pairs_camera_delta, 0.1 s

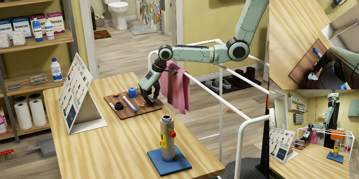R 91 47 1750, 17 73 66, -88 41 -23, 5, tips 19 40 148, 21 75 150, 8 53 85, -13 48 75. Camera 830, -8 -90 -42

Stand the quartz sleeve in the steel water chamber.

position x=-6 y=-37 z=-9 rotation rx=-8.9 ry=+2.0 rz=-2.8 grip=-5 thumb thumb_x=+4 thumb_y=+30 thumb_z=-12 index index_x=+6 index_y=-31 index_z=-14 middle middle_x=+0 middle_y=+0 middle_z=-4 ring ring_x=+0 ring_y=+0 ring_z=-3
